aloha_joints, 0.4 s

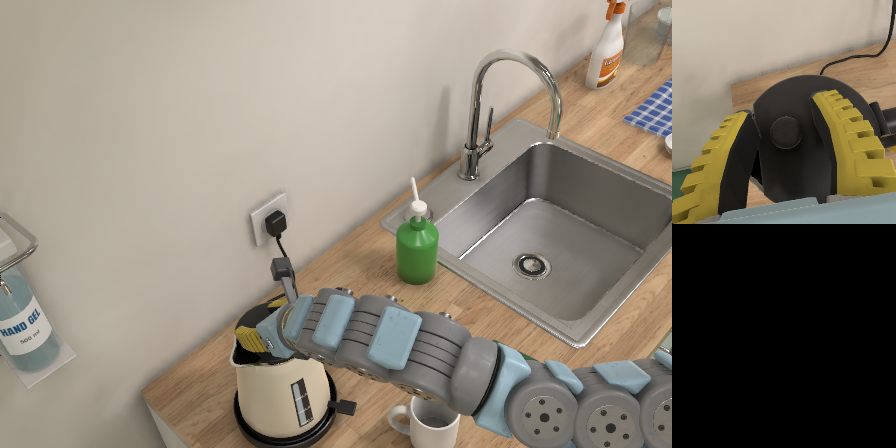R joints -4 12 -26 16 -65 -21 29, 790 323 1148, 77 -1 -64, -1 -100 0, 45. Torso joints 494. Camera 219 664 1976, 54 -48 -69, -70 -71 -5
[-0.064, 0.208, -0.457, 0.273, -1.134, -0.361, 0.507, 0.49, 0.494]

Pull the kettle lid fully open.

[-0.065, 0.208, -0.457, 0.273, -1.134, -0.361, 0.507, 0.18, 0.494]
